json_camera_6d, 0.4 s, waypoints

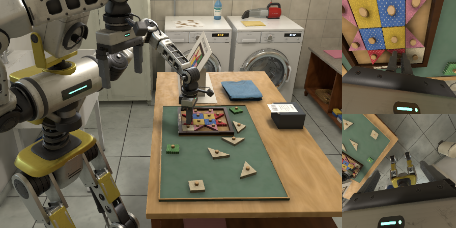R -121 -98 823, 1 88 48, -56 40 -72, 110. L 80 26 1426, 0 88 48, -28 46 -84, 12. Base. Camera 743, -1 -88 -48
{"right": {"position": [-0.121, -0.098, 0.823], "rotation": [0.825, 0.263, -0.500, -0.565, 0.397, -0.723], "gripper": 0.110}, "left": {"position": [0.080, 0.026, 1.426], "rotation": [0.959, 0.132, -0.250, -0.282, 0.460, -0.842], "gripper": 0.012}, "base": [0.000, 0.000, 0.000]}

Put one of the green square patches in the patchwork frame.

{"right": {"position": [-0.121, -0.098, 0.823], "rotation": [0.825, 0.263, -0.500, -0.565, 0.397, -0.723], "gripper": 0.110}, "left": {"position": [0.080, 0.023, 1.424], "rotation": [0.959, 0.132, -0.250, -0.282, 0.460, -0.842], "gripper": 0.025}, "base": [0.000, 0.000, 0.000]}
